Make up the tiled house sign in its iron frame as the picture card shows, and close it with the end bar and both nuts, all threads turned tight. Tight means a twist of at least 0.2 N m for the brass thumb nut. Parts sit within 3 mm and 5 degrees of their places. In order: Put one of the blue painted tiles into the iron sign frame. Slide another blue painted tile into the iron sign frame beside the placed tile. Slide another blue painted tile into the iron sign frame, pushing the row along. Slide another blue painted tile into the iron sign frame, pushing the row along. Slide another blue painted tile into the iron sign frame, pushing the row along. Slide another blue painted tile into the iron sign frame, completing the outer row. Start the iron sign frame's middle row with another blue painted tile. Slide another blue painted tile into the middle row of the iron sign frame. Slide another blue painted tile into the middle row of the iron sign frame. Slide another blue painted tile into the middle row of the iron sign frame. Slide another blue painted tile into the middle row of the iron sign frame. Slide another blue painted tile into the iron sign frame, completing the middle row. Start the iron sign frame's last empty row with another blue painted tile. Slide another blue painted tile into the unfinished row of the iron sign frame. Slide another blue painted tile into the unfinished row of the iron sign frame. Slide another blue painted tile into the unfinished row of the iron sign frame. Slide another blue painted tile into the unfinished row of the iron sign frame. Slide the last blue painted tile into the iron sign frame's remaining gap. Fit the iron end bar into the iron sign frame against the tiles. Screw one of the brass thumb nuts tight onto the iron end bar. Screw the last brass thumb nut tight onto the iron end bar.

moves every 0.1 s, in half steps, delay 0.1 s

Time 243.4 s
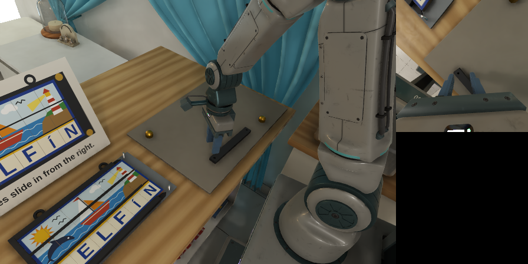C544 R529644386502600495457505590038e551513346

R578510569508440502500
R560510554506456502500
R541506535504474502500e509506520
R525504521502488500500e502504510
R510502508
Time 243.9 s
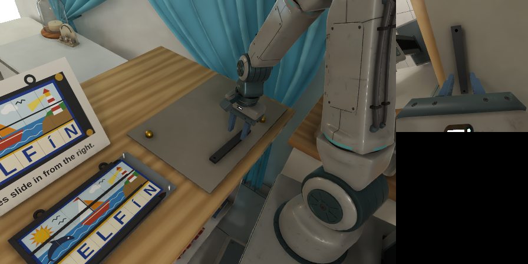C544 R544646399500600500425500566038e556514353

hold
hold
R500500500
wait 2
R494502494
R486508486
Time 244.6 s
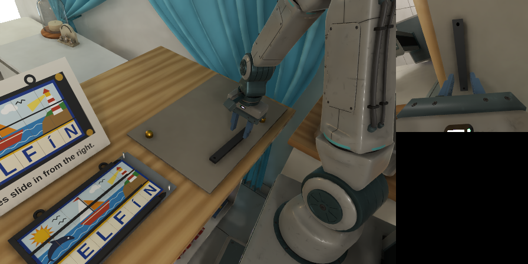C544 R545646400500600500424500565038e556514353

R479514477
R475520473
R479524479
R488524488
R498518496
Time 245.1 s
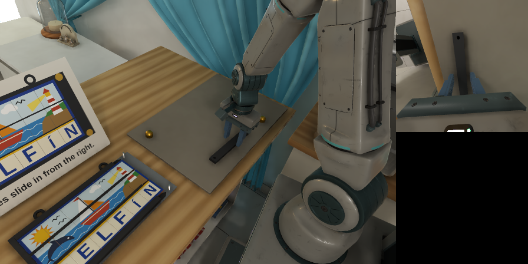C544 R540651395500600500424500565038e553515354

R500512498
R500506500
hold
hold
R500500500500500500477
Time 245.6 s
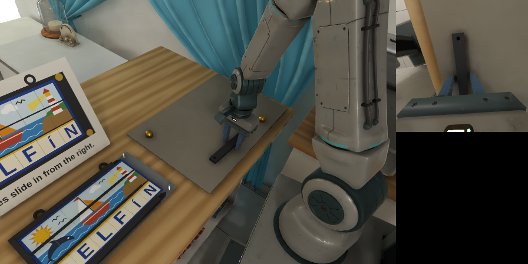C544 R540653395500600500424500565038e552516356

hold
hold
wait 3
R500486500
R498470500
R486456494500502500500
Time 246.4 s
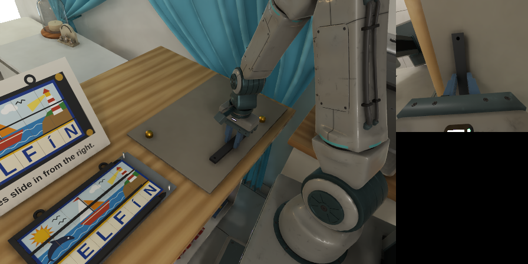C544 R540651395500600500424500565024e553515354

R474452487500504500500
R457462479500512500500
R447476474500520500500
R439488472500530502500
R439494470500540502500
